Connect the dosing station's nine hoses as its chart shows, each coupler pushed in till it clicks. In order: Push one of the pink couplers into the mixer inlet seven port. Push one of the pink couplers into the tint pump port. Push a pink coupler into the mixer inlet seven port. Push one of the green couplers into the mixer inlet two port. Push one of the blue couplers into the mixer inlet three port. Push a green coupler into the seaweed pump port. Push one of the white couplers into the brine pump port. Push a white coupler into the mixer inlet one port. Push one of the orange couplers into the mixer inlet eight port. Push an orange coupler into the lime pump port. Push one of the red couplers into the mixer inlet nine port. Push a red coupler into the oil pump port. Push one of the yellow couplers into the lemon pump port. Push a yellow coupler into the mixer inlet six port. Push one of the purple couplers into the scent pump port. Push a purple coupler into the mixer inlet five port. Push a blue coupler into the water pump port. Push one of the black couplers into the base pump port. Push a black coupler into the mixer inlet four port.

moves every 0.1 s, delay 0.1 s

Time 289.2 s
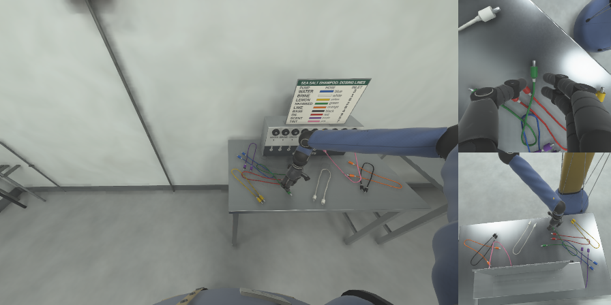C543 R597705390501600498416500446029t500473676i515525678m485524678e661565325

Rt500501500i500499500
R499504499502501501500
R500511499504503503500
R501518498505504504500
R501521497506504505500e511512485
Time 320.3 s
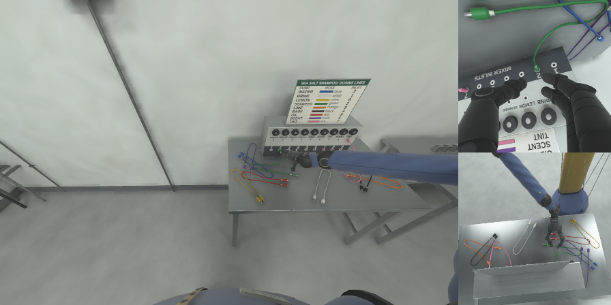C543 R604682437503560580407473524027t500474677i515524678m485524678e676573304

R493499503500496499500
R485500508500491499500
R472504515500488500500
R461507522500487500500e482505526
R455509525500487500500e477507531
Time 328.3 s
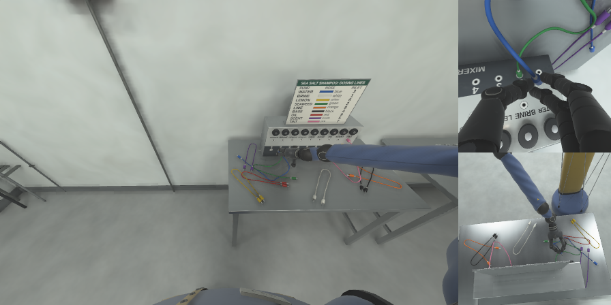C543 R602689447484564575403474501000t500488677i515519679m485500675e672571310

R538519505501513500500t500516492i500479491m500495497e498513500
R534518511501512500500t500518490i500477490m500494496
R528516517501511499500t500520490i500475490m500492496
R521514521501509499500t500522489i500473488m500491495
R514510522501507500500
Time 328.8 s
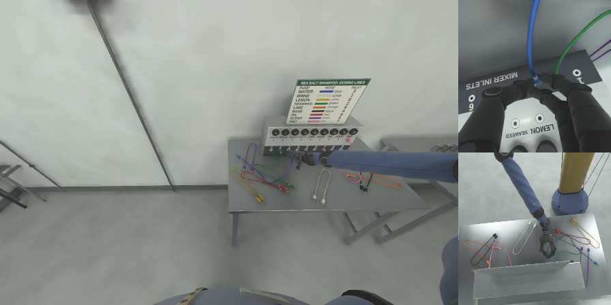C543 R619698453499563578405474519000t500489676i515519679m485499674e670576311

R509506518500505500500
R505504511500504499500e489504513
R502500505t500519490i500474488m500493496e493502508
Rt500517492i500476490m500495497
Rt500511495i500480492m500499499
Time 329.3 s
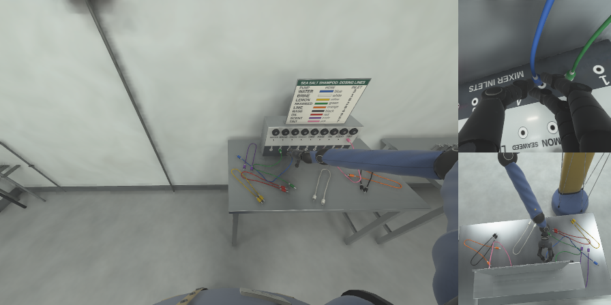C543 R623702460504562578407474526000t500489676i515519679m485499673e666580317

Rt500508497i500483493m500502501
Rm500501501
hold
hold
hold
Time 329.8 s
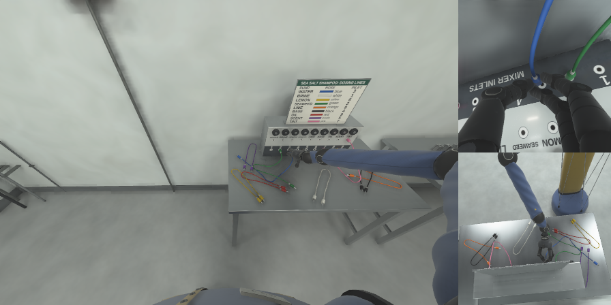C543 R623702460504562578407474526000t500488676i515519679m485500674e666580317

hold
hold
hold
hold
hold
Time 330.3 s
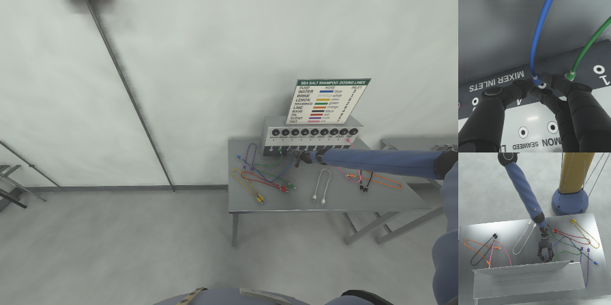C543 R623702460504562578407474526000t500488676i515519679m485500674e666580317

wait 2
R498498500
R498498502
R498497504499500500500
R498497504
R497497504499499500500
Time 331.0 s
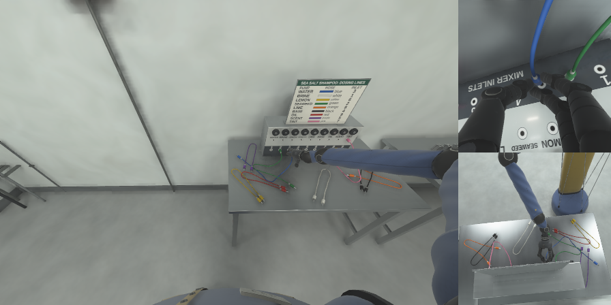C543 R623702461504563578407474526000t500488676i515519679m485500674e665580318

R497498503
R498498504
R499498504
R499498504
R498498503
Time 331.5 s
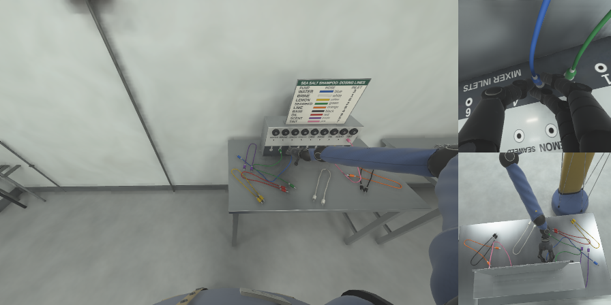C543 R623702464504564577407474526000t500488676i515519679m485500674e664580320

R499498503
R499497503
R499497503
R499498504
R499498504t500510496i500482493m500499499
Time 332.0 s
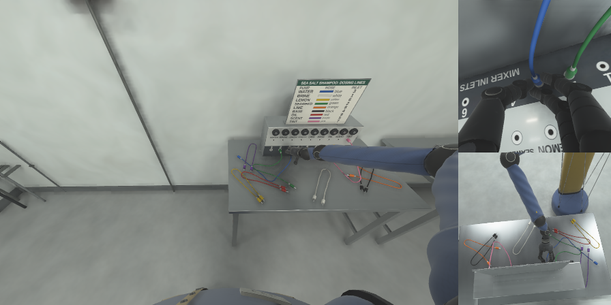C543 R623702466504564577407474526000t500488676i515519678m485500674e662581321

R499498504t500513494i500481492m500497498
R499497505t500515493i500479491m500495497
R499498504t500518492i500477490m500494497
Rt500520490i500475489m500492496
Rt500522489i500473488m500491495
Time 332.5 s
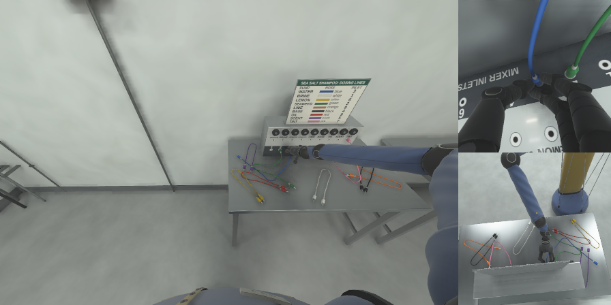C543 R623702468504564577407474526000t500488676i515518678m485499673e662581322

hold
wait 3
Rt500516493i500481492m500494497
R498498501t500505498i500494498m500498499
R498498500t500499500i500501500m500501500
R498498499t500498500i500502500m500502500
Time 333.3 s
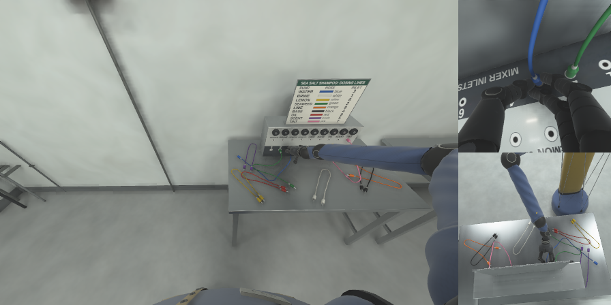C543 R623702468504564577407474526000t500488676i515519678m485498673e662581322

R498498498t500497500i500503500m500504500
R498499496501500500500t500495500i500504500m500506501
R497498494503500500500t500492500i500507500m500516503
R497498493503499500500t500493500i500503500m500517504e501502498
R498498493503499500500i500499500m500514503e501502498
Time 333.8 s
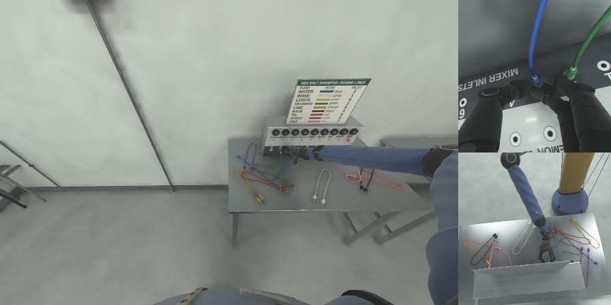C543 R622702467504562578407474525010t500482676i515524678m485506674e662581321

Ri500495500m500508502
Rm500504501
hold
Rt500505500i500495499m500496500
Ri500494499
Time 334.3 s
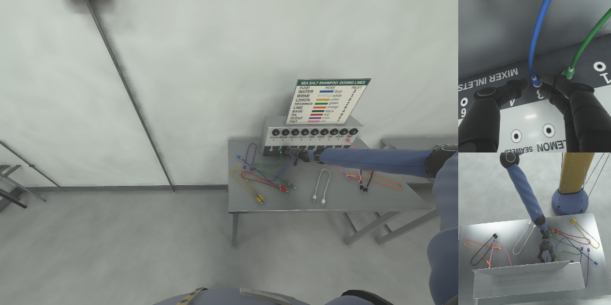C543 R622702465503560580407473524021t500477676i515521678m485520678e663581320

Rt500505500i500494500m500496500
Rt500505500i500495500m500496500
Rt500505500i500496500m500496500
Rt500505500i500500499m500496500
Rt500499500m500496500
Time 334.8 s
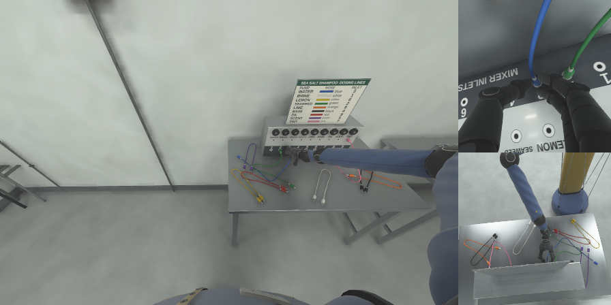C543 R622702465503560580407473524007t500484677i515515678m485514678e663581320

Rm500496501
Rm500496500
Rt500501500i500501501m500499500
Rt500506498i500498499m500497498
Ri500497499
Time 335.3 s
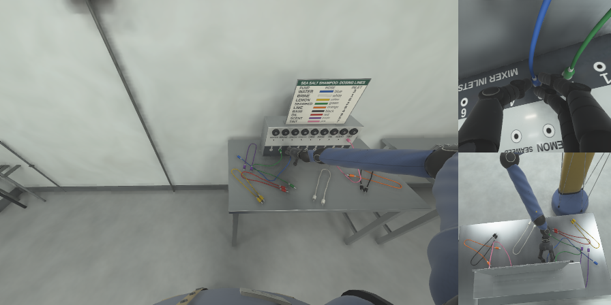C543 R622702465503560580407473524006t500484677i515516678m485509678e663581320

hold
R498498501
R498498504
R498498505
R499498506
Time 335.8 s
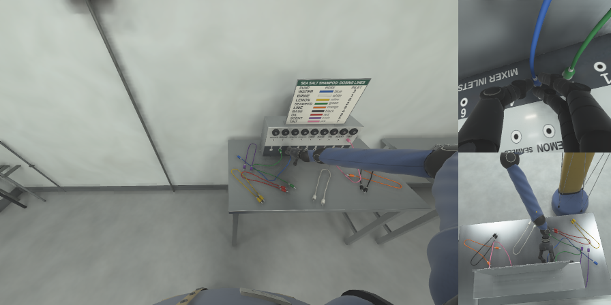C543 R622702466503560580407473524002t500487676i515515677m485507677e663581320

R499498508
R499498509t500504499
R499498510
R499498511
R499498511
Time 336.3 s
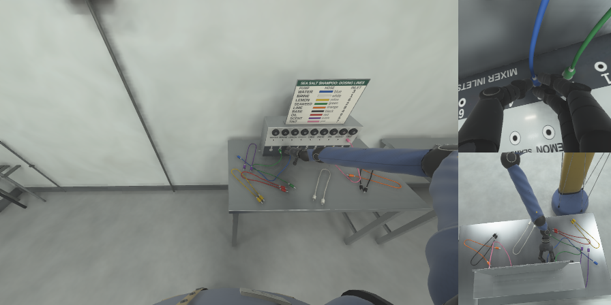C543 R622702468503561579406473523003t500485676i515514676m485507677e662582322

R498500505i500495499m500499500
Rt500506498i500493498m500502502
hold
Rt500507497i500492497
hold
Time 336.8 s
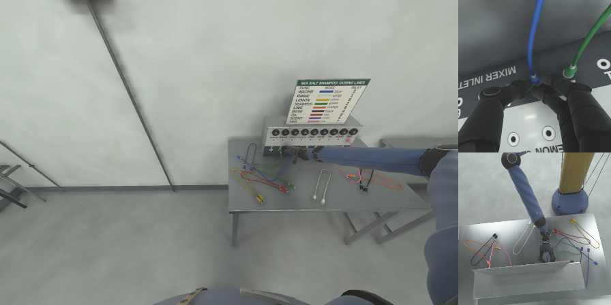C543 R622702469503560580407473524002t500486676i515517677m485504675e661582323

Rt500506498i500493498m500501501
R498499500t500502500i500498500m500500501
R498498498t500499500i500501500m500501500
R498499497t500497500i500502500m500503500
R498499495t500496500i500504500m500504500
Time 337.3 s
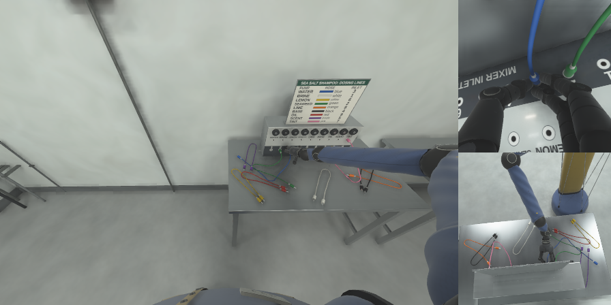C543 R622702469503560580407473524003t500485676i515518678m485504676e662582322

R498498494t500495500i500505500m500507500
R498497494t500490500i500508500m500515502
R499497493t500490500i500505500m500515502
R499498492t500495500i500501500m500512502
R499498492i500499500e500500500
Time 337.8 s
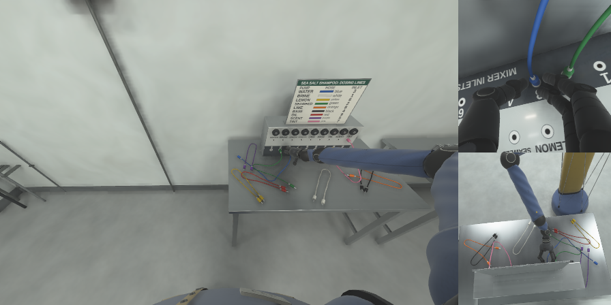C543 R621702466503560580407473524024t500474677i515525678m485518677e663582320

R499498494
Rt500501500
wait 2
Rm500501500
R498498500
R498499502
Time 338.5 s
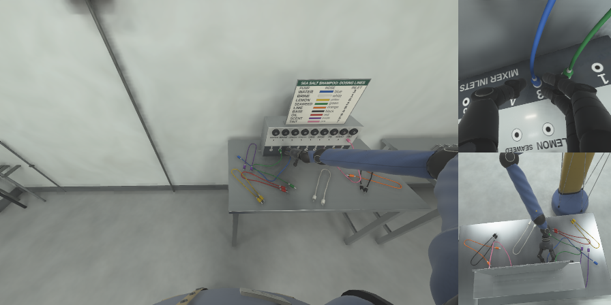C543 R621702464503560580407473524027t500474677i515524678m485524678e664581319

R499500502
R499499502
hold
R499498499
Rt500505500i500496500m500496500
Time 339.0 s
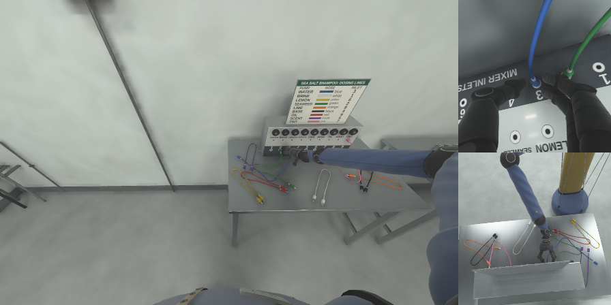C543 R621702465503560580407473524028t500474677i515524678m485524678e663582320

hold
Rt500505500i500496500m500496500
Rt500505500i500496500m500496500
Rt500505500i500496500m500496500
Rt500505500i500496500m500496500
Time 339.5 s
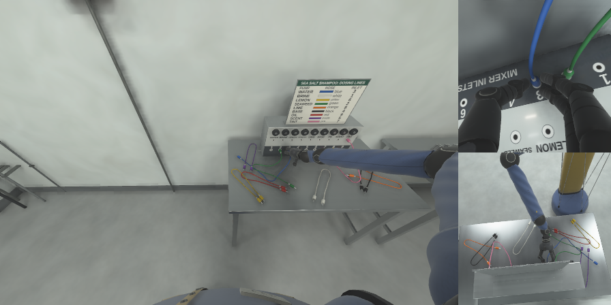C543 R621702465503560580407473524014t500482677i515518678m485519678e663582320

Rt500505500i500496500m500496500
Rt500499500i500496500m500496500
Ri500496500m500496500
Ri500496500m500496500
Ri500495500m500495500
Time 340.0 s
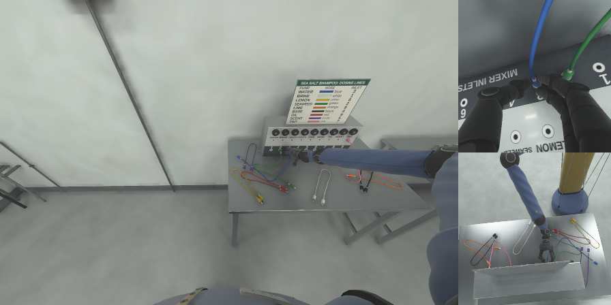C543 R621702465503560580407473524009t500482677i515514678m485514678e663582320

Ri500501500m500495500
Rm500495500
Rt500506498i500496499m500497499
Ri500495499
hold
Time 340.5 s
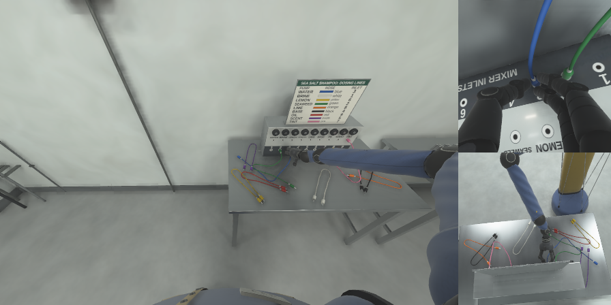C543 R621702465503560580407473524004t500484676i515512678m485508678e663582320

Rt500504499i500495499m500498499
R499499502i500495498
R499498504t500504499
R499498506i500495498
R499498508
R499498509
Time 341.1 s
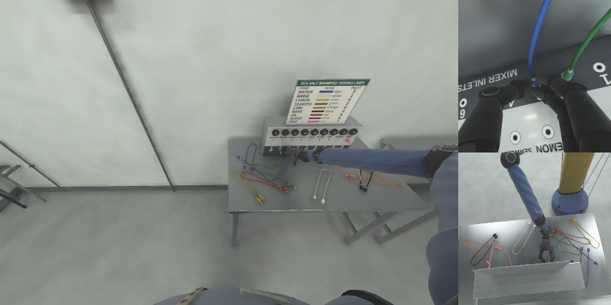C543 R621702466503561579407473524002t500484676i515511678m485506677e662582321

R499498511
R499498512i500496499
R499498513
hold
R499498512
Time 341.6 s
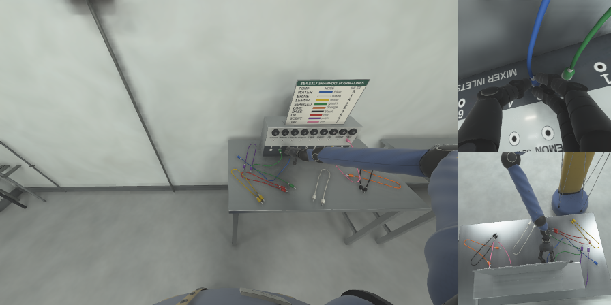C543 R621702468503561579407473524003t500482676i515511676m485505676e662582323

hold
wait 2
R499497512
hold
R499496513
hold
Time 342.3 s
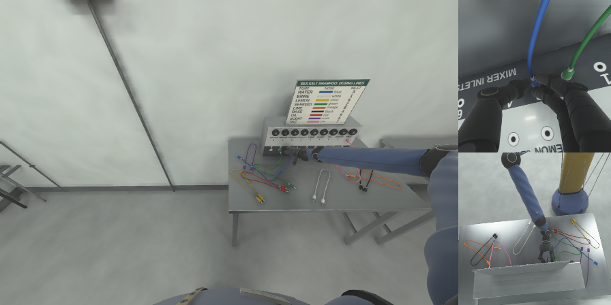C543 R621702469503561579407473524003t500482677i515511677m485505676e661582323

hold
R499497510
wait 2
R499498506t500505498i500498500
R499498503t500501500i500499500
R499498501t500499500i500501500m500501500
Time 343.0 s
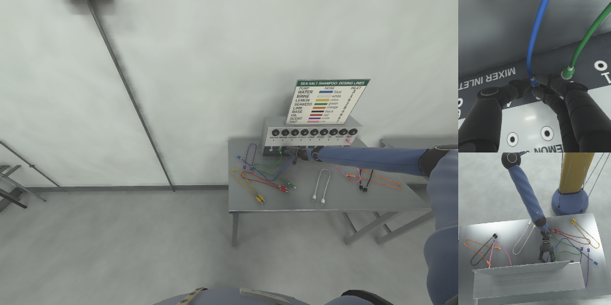C543 R621702469503561579407473524004t500481677i515510676m485506677e661582323

R499498500t500498500i500502500m500503500
R499498499t500496500i500504500m500504500e498500503
R499497497t500496500i500506501m500506500
R498496494t500492500i500513502m500515501
R499495490t500496499m500514501
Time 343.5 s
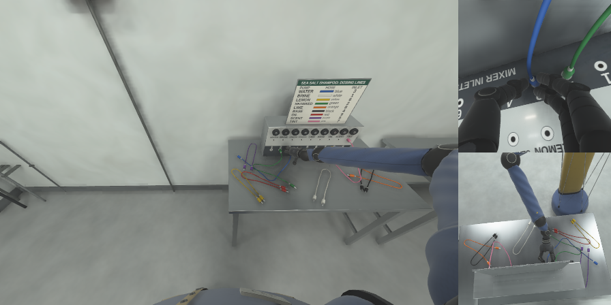C543 R621701467503560580407473524014t500476677i515515676m485511676e662581321

R499493485t500499499m500511501
R499491479500501500500t500506500i500497501m500497501
R497484473500504499500t500505500i500497501m500496501
R495479468501509498500t500505500i500496500e512492486
R490484465501513497500t500505500i500495500m500495500e505496494
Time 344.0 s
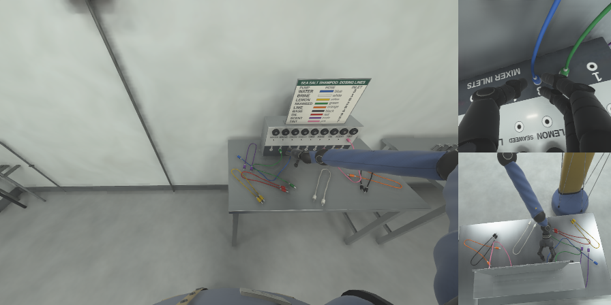C543 R621698458505560580407474526020t500477677i515521678m485519678e667579315

R486494464500516497500t500505500i500495500m500494500e498505501
R483502465499518496500t500505500i500495500m500494500e492513507
R482506466499518496500t500505500i500495500m500494500e488520510
R482507466500518496500t500505500i500495500m500494500e486527510
R483507466500517496500t500505500i500495500m500494500e484536507
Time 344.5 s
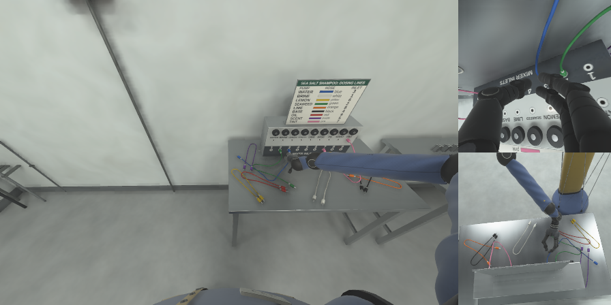C543 R615696439531560574417478552007t500484677i515515678m485512678e667581315

R485504472500514497500t500505500i500495500e484535506
R490503480499510498500t500505500i500495500e486530504
R491502484499508498500t500505498i500496498m500495498
R492502485499508498500t500513494i500489496m500489495
R491503485500508498500t500519490i500485493m500485492
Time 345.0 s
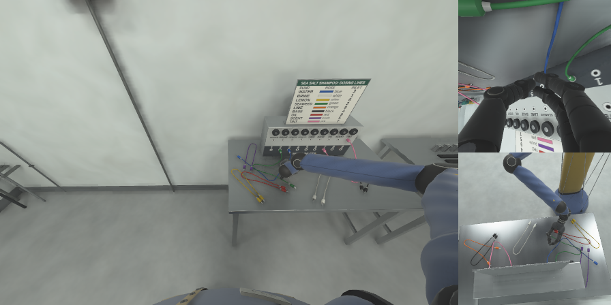C543 R609698426548559565429482568000t500491676i515508678m485506678e661597316

R491503486500507498500t500517491i500487494
R492503486500506498500t500509495i500494497m500493496
R492502487500506498500t500503498i500498499m500497499
R493502488500506498500t500498501i500502501m500501501
R492503488500506498500
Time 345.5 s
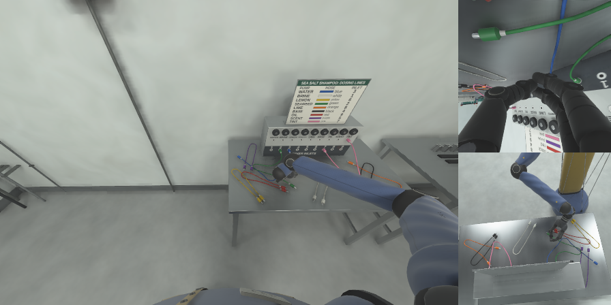C543 R605700418557558558438484577000t500494675i515505677m485504677e651629305

R493503487500506498500t500499500m500501500
R493502487500505498500
R492502485500506498500
R489503480500509498500e476536477
R486506474500511498500m500499500e476534477
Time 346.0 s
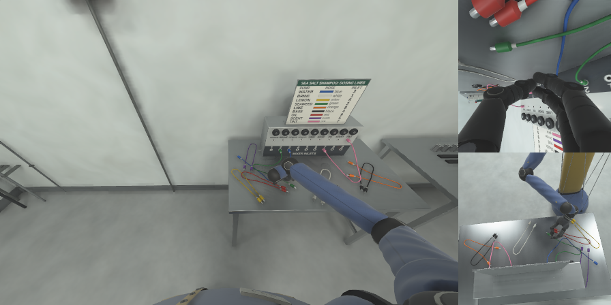C543 R603702412564558551446486583000t500492675i515506677m485506677e639652291

R486506471499513497500t500501500e474531480
R486508468499515496500e468532482
R490510469499516496500e474523487
R502511479498515497500e499501500
R513510489498513497500e518483511
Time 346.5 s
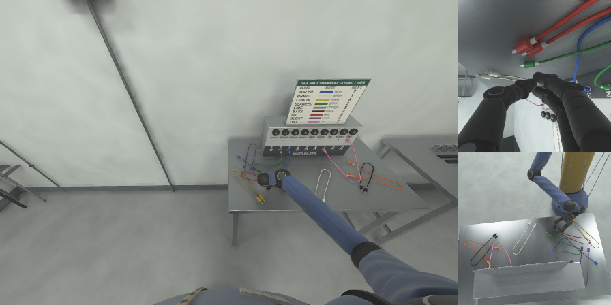C543 R598706396577556531469490595000t500492675i515506677m485505678e628665283

R516507497499509498500e516485510
R512504501
R505501500500502500500
hold
hold
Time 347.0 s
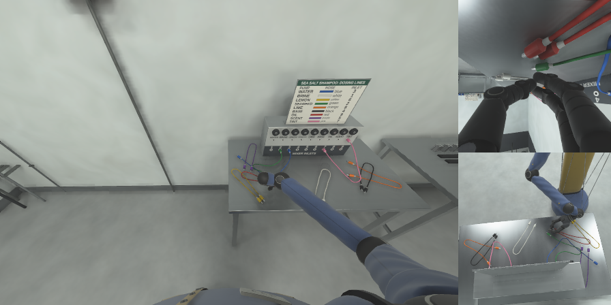C543 R604709395581555521480492598000t500492675i515506677m485505678e631661285

hold
R499503499
R499507499
R499510499
R499512500
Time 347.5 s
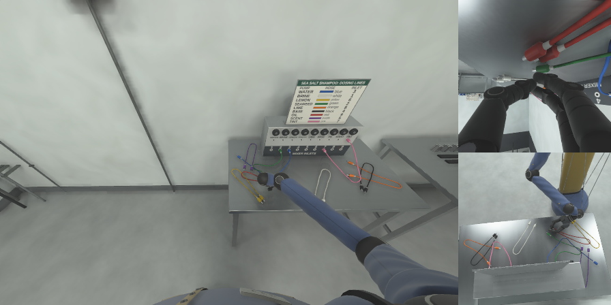C543 R604712395581555521480492598000t500492675i515506677m485505678e631661286

R499510499
R499506500
R501502503
R503500506
R505499510
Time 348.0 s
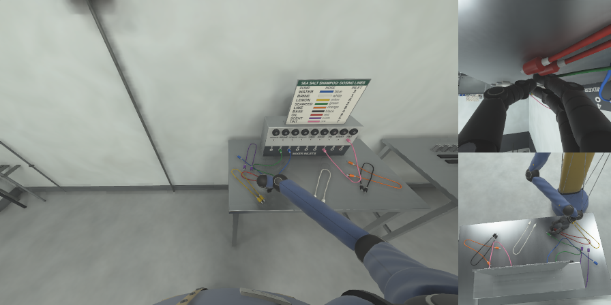C543 R605716396581554521480492598000t500492675i515506677m485505678e631660287

R506498514
R506498516
R506498516
R507498516
R508498516
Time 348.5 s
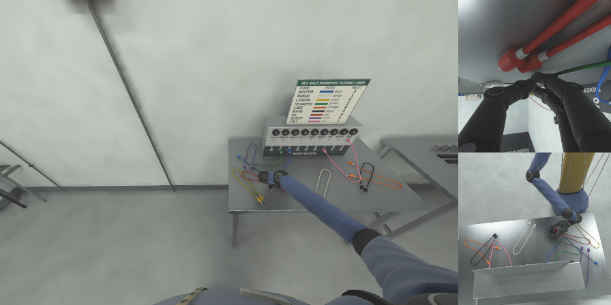C543 R608717404581554521480492598000t500492675i515506677m485505678e631658292

R508498517
R507498517
R507497518t500505498i500497498m500494498
R508498517t500514493i500489495m500486494
R508498518t500522487i500483491m500480490
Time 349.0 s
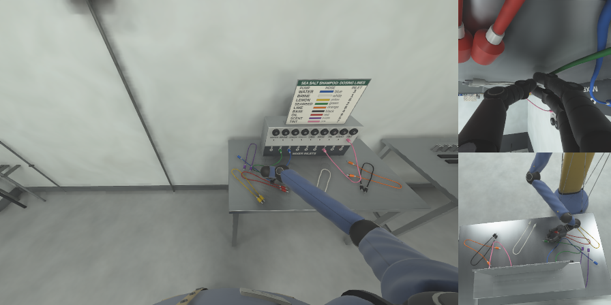C543 R613716413581554520481492598000t500493675i515506677m485505678e630654298

R508498519t500522487i500483491m500480490
R508498519i500484492
R508497518
R506498515
R504497511t500521488
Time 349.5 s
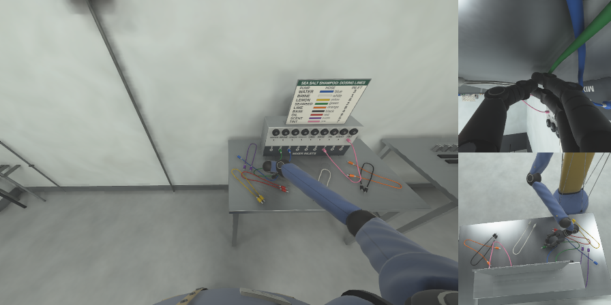C543 R618716424581554520481492598000t500495674i515503676m485502677e629650306

R501491505
R497483500
R487475495
R477470493
R471469491
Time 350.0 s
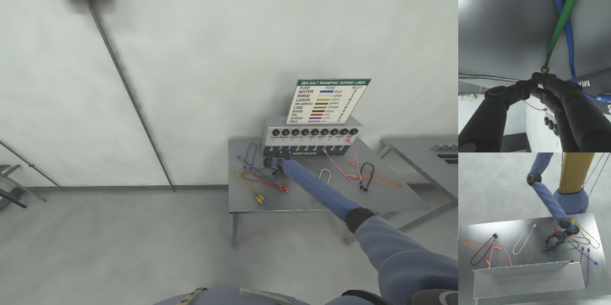C543 R616709426581555521480492598000t500495674i515503676m485502677e627651306

R469470491t500516491i500489494m500488493e483512499
R472474492500500499500t500511494i500493496m500492495
R479481494t500506496i500497498m500496497
R489490496t500501499i500501500m500499499
R496496498t500497501i500503502m500503501
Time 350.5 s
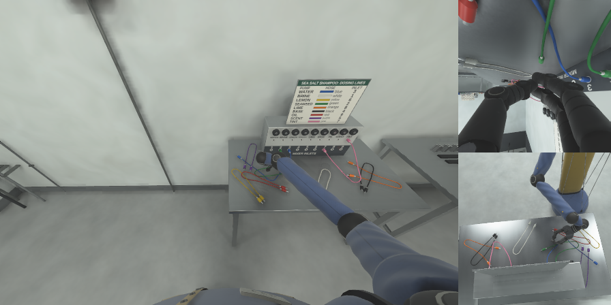C543 R604697423581555521480492598000t500495674i515504676m485504677e622655305

R499498499t500497501
Ri500502501
hold
hold
R506498503502502502500t500498500i500502500m500502500
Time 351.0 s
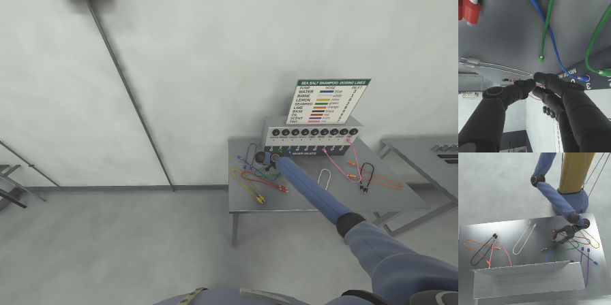C543 R603696423581555521480492598000t500492675i515507678m485506678e621655305

R515499508505504504500t500491501i500508501m500509501
R525501513507506505500t500484502i500515501m500516501
R532504516508507505500t500484501i500516500m500517500
R533509517509507505500i500511500m500512500
R528513515508506505500t500496500m500506500
